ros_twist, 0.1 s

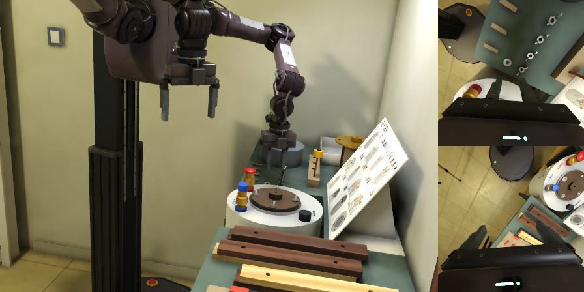R 322 -279 1158, 0 -1 -100, 58 82 -1, 110. L 401 188 897, 0 0 -100, 80 60 0, 38. Base. Camera 833 -1193 1430, -40 86 -31, 90 44 6

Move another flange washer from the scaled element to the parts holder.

right_twist: {linear: {x: 0.006, y: -0.003, z: -0.002}, angular: {x: 0.00, y: 0.00, z: 0.00}}
right_gripper: {position: 0.110}
left_twist: {linear: {x: 0.140, y: -0.101, z: 0.050}, angular: {x: 0.00, y: 0.01, z: 0.70}}
left_gripper: {position: 0.038}
cmd_vel: {linear: {x: 0.000, y: 0.000}, angular: {z: 0.00}}
